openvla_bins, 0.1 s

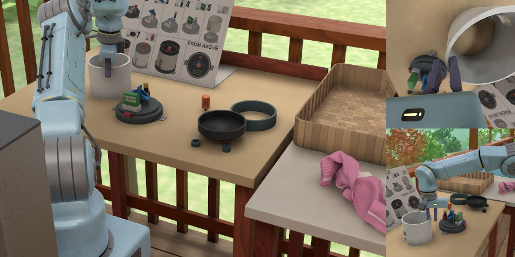R -242 -168 1751, -8 88 47, -7 -47 88, 18. Camera 1572, 0 -88 -47

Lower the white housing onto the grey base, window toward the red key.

128 130 128 128 128 128 64
